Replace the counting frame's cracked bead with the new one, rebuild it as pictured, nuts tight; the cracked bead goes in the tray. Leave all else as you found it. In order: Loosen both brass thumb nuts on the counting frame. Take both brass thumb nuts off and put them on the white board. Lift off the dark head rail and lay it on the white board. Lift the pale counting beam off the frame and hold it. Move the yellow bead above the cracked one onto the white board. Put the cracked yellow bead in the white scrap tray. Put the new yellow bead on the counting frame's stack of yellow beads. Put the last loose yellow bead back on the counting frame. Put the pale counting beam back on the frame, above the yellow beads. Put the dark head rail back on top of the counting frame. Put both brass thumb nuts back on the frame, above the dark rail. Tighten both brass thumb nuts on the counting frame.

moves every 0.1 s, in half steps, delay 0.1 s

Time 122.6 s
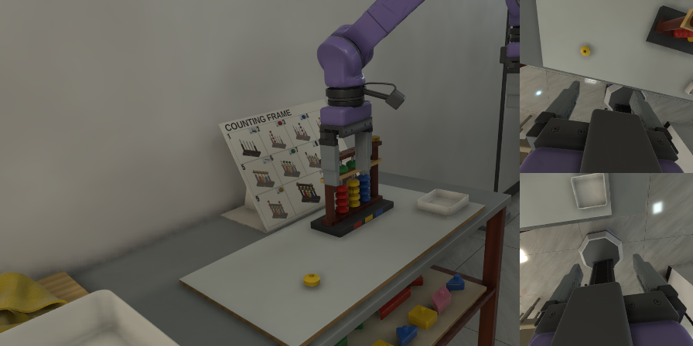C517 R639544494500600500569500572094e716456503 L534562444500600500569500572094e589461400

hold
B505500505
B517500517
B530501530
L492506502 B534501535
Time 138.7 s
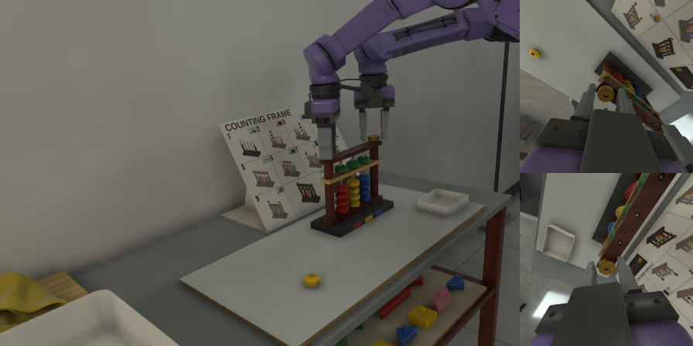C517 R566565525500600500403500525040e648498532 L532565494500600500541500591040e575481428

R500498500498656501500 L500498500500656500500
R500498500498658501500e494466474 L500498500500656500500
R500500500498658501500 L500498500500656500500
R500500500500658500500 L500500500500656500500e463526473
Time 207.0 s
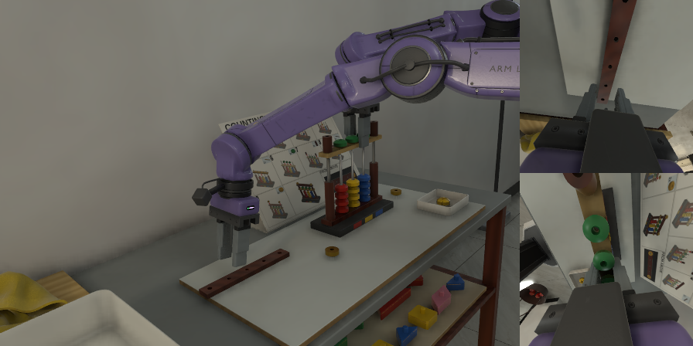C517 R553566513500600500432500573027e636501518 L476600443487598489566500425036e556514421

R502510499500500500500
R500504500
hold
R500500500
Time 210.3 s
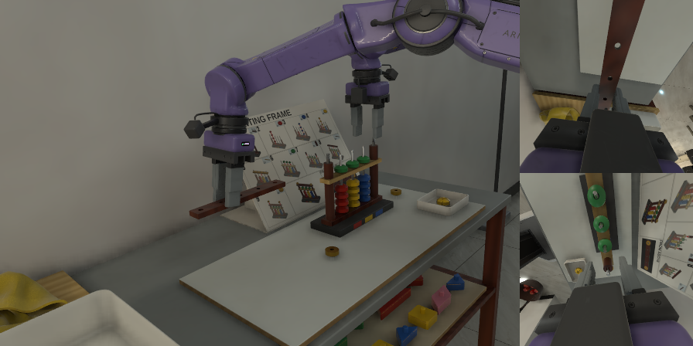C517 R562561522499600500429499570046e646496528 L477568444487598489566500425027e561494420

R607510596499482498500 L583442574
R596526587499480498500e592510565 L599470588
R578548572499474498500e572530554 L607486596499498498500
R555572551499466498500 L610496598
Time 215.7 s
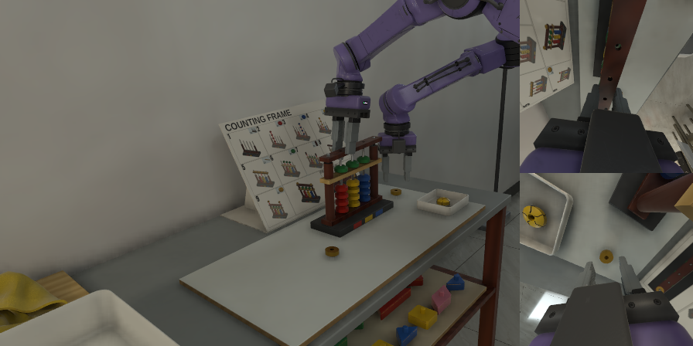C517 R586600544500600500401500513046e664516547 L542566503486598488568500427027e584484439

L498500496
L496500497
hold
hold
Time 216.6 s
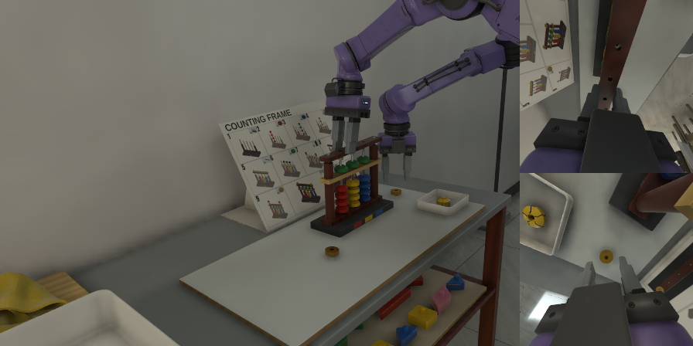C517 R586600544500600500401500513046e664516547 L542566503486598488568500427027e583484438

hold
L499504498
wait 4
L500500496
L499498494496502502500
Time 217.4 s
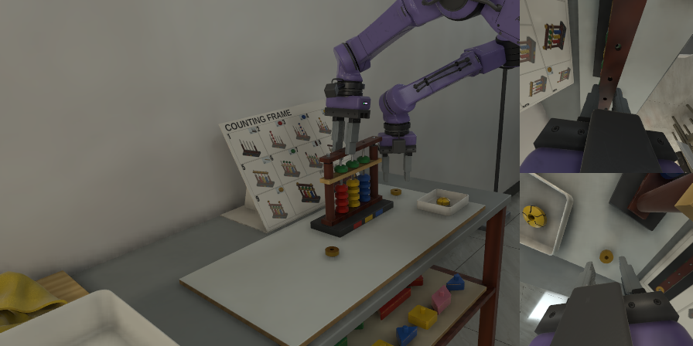C517 R586600544500600500401500513046e664516547 L542566503487598488568500426027e583484438

hold
L500498496
L500498500
L502500504
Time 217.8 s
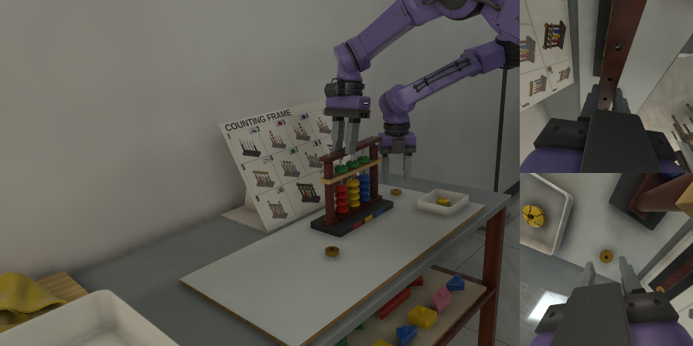C517 R586600544500600500401500513046e664516547 L542566503486598487568500426027e583484438

L500500504
hold
L503500501
L505500497
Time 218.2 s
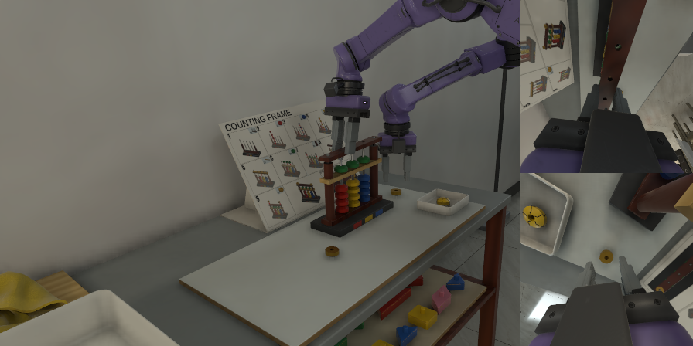C517 R586600543500600500401500513046e664516547 L542566503486598487567499426027e583485438

hold
hold
L499500498
L495500498
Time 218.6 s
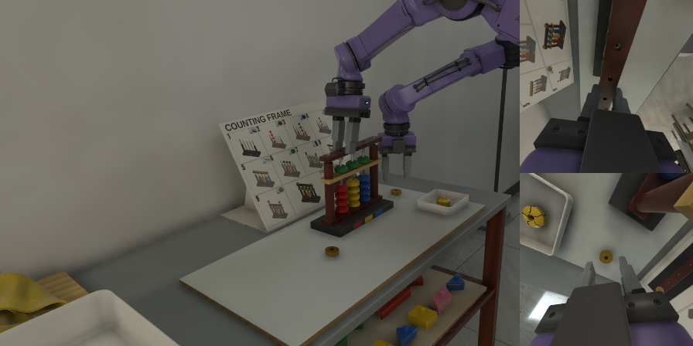C517 R586600544500600500401500513046e664516547 L542566503486598487568500426027e584485438

hold
hold
L499502498
L502502499
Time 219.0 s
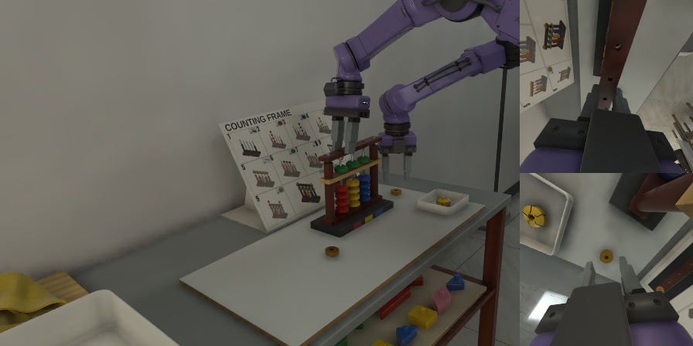C517 R586600544500600500401500513046e664516547 L542566503486598487567499426027e583485438

hold
hold
L503502501499500503500
L502500504
hold
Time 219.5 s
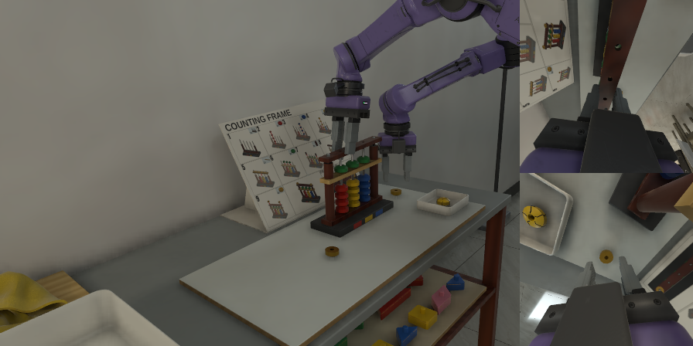C517 R586600544500600500401500513046e664516547 L542566503486598487568500426027e583485438

hold
L501500497498500501500
L501500493
hold
hold
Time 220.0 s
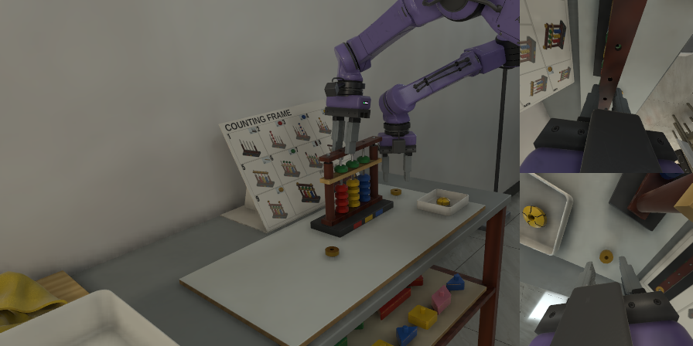C517 R586600544500600500401500513046e664516547 L542566503486598487568500426027e584485438

L498500496
L496500497
L495500498
L497500499
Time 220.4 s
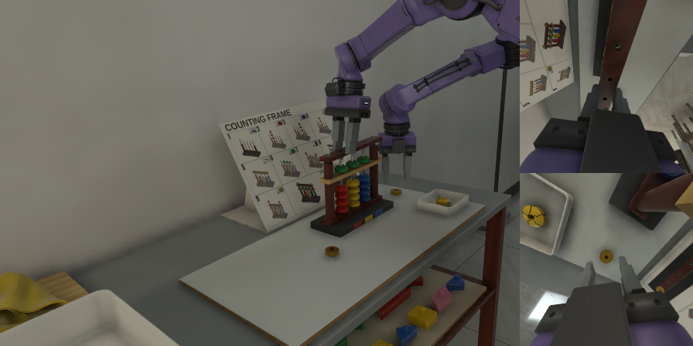C517 R586600544500600500401500513046e664516547 L542566503486598487568500426027e584484438

L503502501
L505502502
L507502501
hold
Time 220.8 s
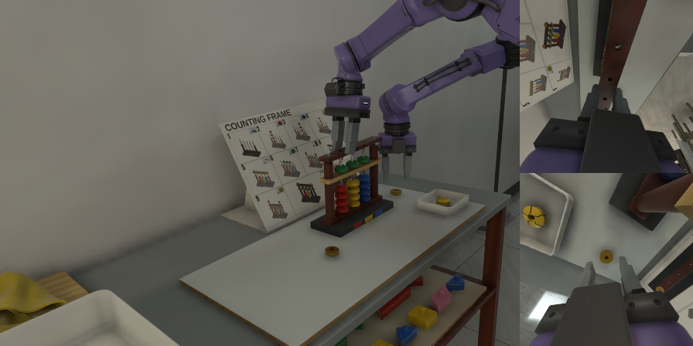C517 R586600543500600500401500513046e664516547 L542566503486598487568500426027e584485438

L502502499
L499502498
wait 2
L500500500
L500496500497502504500
hold
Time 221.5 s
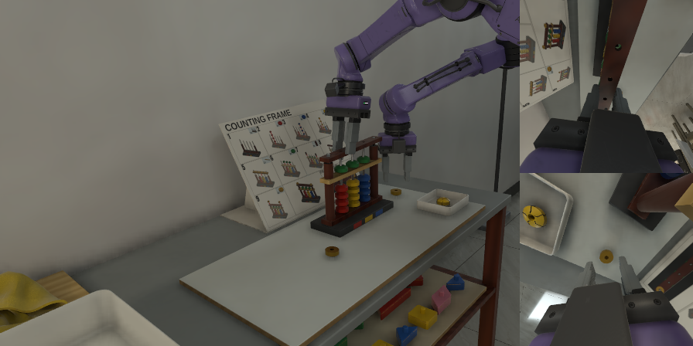C517 R586600544500600500401500513046e664516547 L542566503486598487568500426027e584485438

hold
L500500500
L500504500
L500506500
L500508500
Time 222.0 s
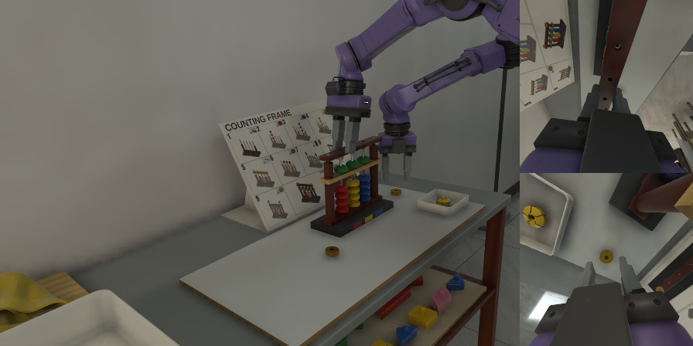C517 R586600544500600500401500513046e664516547 L542566503485598486567500426027e584485439

L500508500498500501500
hold
hold
hold
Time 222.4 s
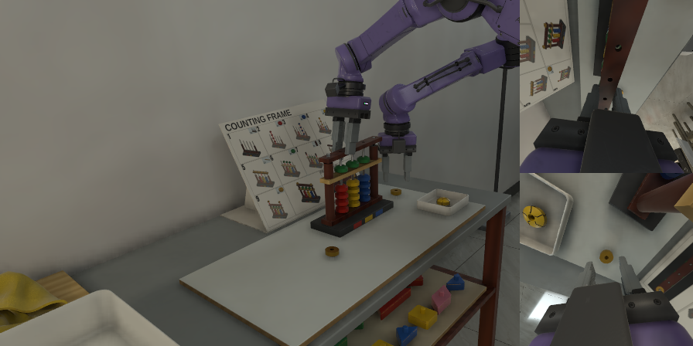C517 R586600543500600500401500513046e664516547 L542567503485598486567500426027e584485439

hold
hold
L500502500497498504500
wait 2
L500502500496498502500
hold
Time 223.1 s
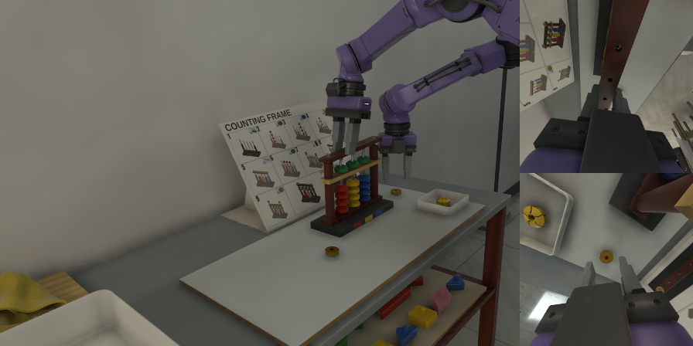C517 R586600543500600500401500513046e664516547 L542567503484598485568500426027e584485439

hold
L500500500e495502498
L500500500501500502500e491500495
Le488502494
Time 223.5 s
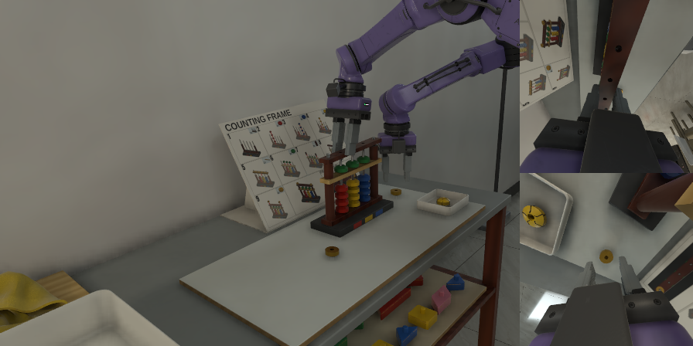C517 R586600544500600500401500513046e664516547 L542567503483597484568499427027e585486440

hold
L500500500500502500500
L502500499
hold
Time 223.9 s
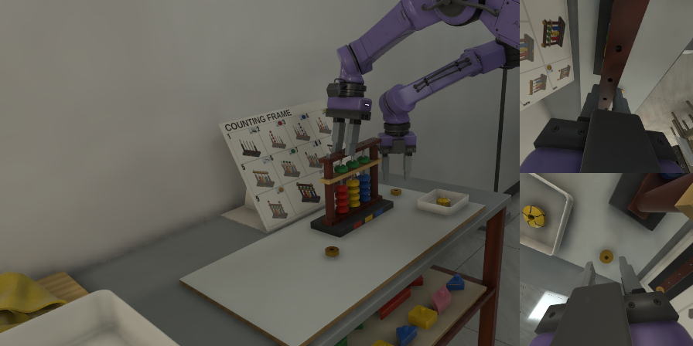C517 R586600544500600500401500513046e664516547 L542567503483597484568500427027e583486439

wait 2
L500502500498500501500
L502504499497500504500
L502506499
L500506500
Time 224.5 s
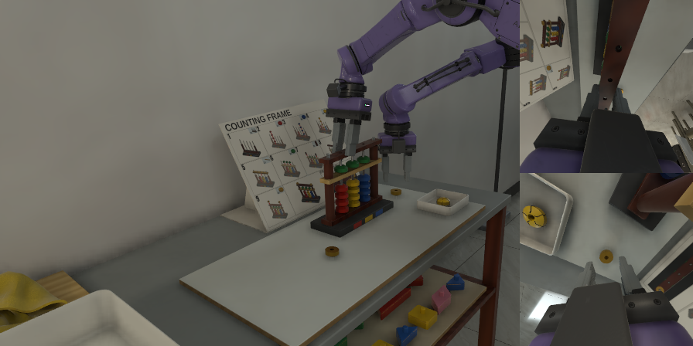C517 R586600544500600500401500513046e664516547 L542568503482597483568500426027e583487439

L500504500
hold
hold
L500502500498500501517
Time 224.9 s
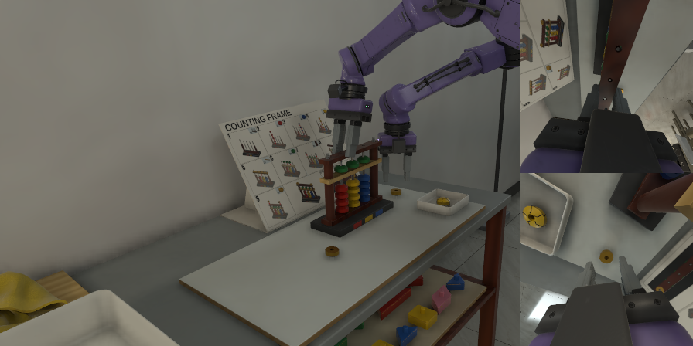C517 R586600544500600500401500513046e664516547 L542568503481597483568500426027e584487440

hold
hold
hold
L501488497
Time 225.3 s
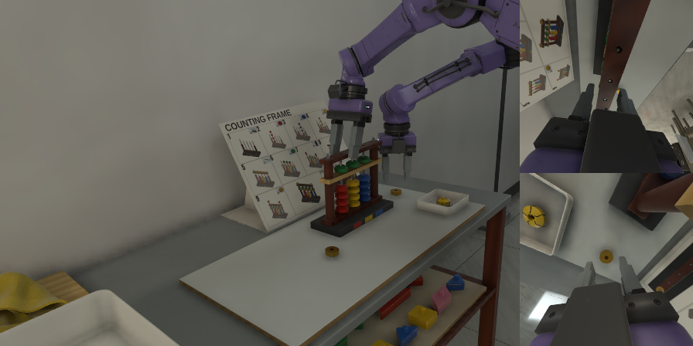C517 R586600544500600500401500513046e664516547 L542568503481597482568500426044e584487440

L501468497
L499454494502496499500
L494450483504490498500
L486462460507476497500
